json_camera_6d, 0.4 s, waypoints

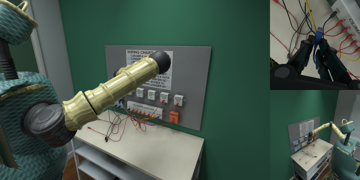R -115 85 1275, 3 87 50, 100 -2 -1, 15. Camera 766, -2 -94 -34
{"arm": {"position": [-0.115, 0.085, 1.275], "rotation": [0.002, -0.498, 0.867, 1.000, -0.021, -0.015], "gripper": 0.015}}

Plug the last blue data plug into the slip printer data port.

{"arm": {"position": [-0.107, 0.047, 1.299], "rotation": [0.472, -0.512, 0.717, 0.871, 0.147, -0.468], "gripper": 0.000}}
